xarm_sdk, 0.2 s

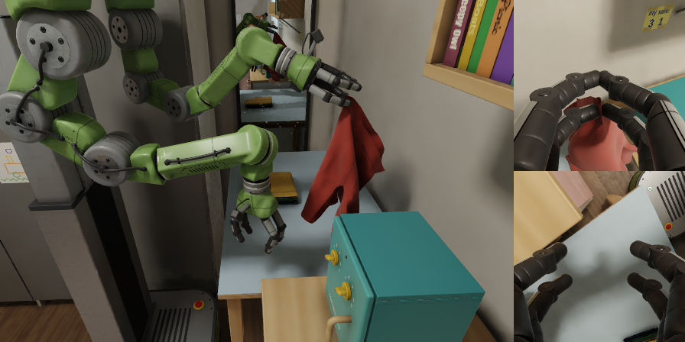R 415 -223 935, 0 1 -100, -83 56 0, 60, tips 18 -39 147, 18 38 147, -18 38 147, -18 -38 147. L 636 -126 1264, 85 -36 -38, -39 -92 0, 0, tips 19 4 147, 18 -5 147, -18 -6 143, -18 9 146. Base. Camera 401 -803 1444, 2 88 -48, 100 -4 -2
right.set_servo_cartesian([415.3, -222.7, 935.3, 180.0, 0.3, -124.1])
right.set_gripper_position(407)
right.move_thumb(18.4, -38.5, 146.8)
right.move_index(18.4, 37.8, 147.0)
right.move_middle(-18.4, 37.8, 147.0)
right.move_ring(-18.4, -37.8, 147.0)
left.set_servo_cartesian([635.7, -126.1, 1264.5, -179.6, -67.4, -23.6])
left.set_gripper_position(0)
left.move_thumb(18.6, 4.2, 146.8)
left.move_index(18.4, -4.5, 147.4)
left.move_middle(-18.4, -6.0, 143.0)
left.move_ring(-18.4, 9.4, 145.7)
base.move(0.0, 0.0, 0.0)

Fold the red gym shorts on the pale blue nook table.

right.set_servo_cartesian([415.1, -222.6, 935.5, 180.0, 0.3, -124.2])
right.set_gripper_position(412)
right.move_thumb(18.4, -38.3, 146.8)
right.move_index(18.4, 38.2, 147.0)
right.move_middle(-18.4, 38.2, 147.0)
right.move_ring(-18.4, -38.2, 147.0)
left.set_servo_cartesian([629.3, -120.8, 1248.0, -180.0, -65.4, -22.0])
left.move_thumb(18.5, -29.9, 121.2)
left.move_index(18.4, 42.8, 106.2)
left.move_middle(-18.4, 31.9, 113.7)
left.move_ring(-18.4, -33.6, 111.7)
base.move(0.1, 0.1, 0.0)
